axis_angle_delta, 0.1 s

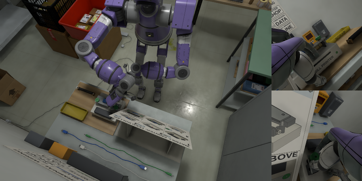R 551 -110 109, 0 0 -100, 60 -80 0, 13, tips 15 27 124, 15 66 126, 6 44 75, -10 40 66. L 446 -151 52, 45 -26 -85, -73 43 -52, 61, tips 15 -9 124, 24 -84 125, 6 -85 126, -10 -40 66. Base. Camera 887 151 1086, -43 -15 -89, -22 97 -6

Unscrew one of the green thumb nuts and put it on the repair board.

right position: 0.1 -0.1 -0.1; rotation: 0.00 0.00 1.00 11.0; gripper: 0.0; thumb: 0.1 0.7 -0.2; index: 0.1 -0.7 -0.2; middle: 0.0 0.0 -0.3; ring: 0.0 0.0 -0.2
left position: 0.0 0.0 -0.7; rotation: 0.49 0.87 0.00 1.4; gripper: 5.7; thumb: 0.0 0.0 0.0; index: 0.0 0.0 0.0; middle: 0.1 0.7 0.0; ring: 0.0 0.0 0.0
base: 0.0 0.0 0.0
